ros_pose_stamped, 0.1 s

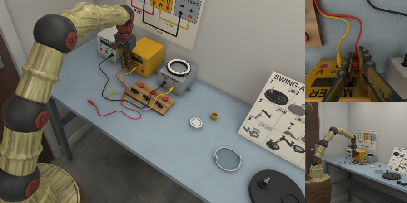R 734 96 59, 7 0 -100, 3 100 0, 11. Base. Camera -47 -455 843, 61 29 -74, 52 -85 9
pose: {position: {x: 0.7338, y: 0.0960, z: 0.0593}, orientation: {x: 0.015, y: 0.999, z: 0.000, w: 0.036}}
gripper: {position: 0.0110}
base: {forward: 0.0000, left: 0.0000, turn_left: 0.000}

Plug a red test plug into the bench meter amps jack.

pose: {position: {x: 0.7336, y: 0.0956, z: 0.0597}, orientation: {x: 0.016, y: 0.999, z: -0.001, w: 0.035}}
gripper: {position: 0.0220}
base: {forward: 0.0001, left: 0.0000, turn_left: 0.000}
